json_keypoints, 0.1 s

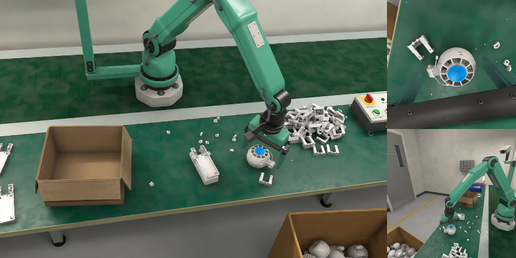R 375 265 45, 1 1 -100, -76 -65 -1, 110. Camera 1070 -160 952, -66 19 -73, 20 98 7
{"arm": {"points": [374.4, 264.2, 165.0, 424.7, 307.0, 45.6, 325.9, 222.6, 44.4]}}

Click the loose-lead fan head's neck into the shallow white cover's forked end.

{"arm": {"points": [376.0, 265.6, 154.0, 425.7, 307.4, 34.0, 326.8, 223.3, 34.0]}}
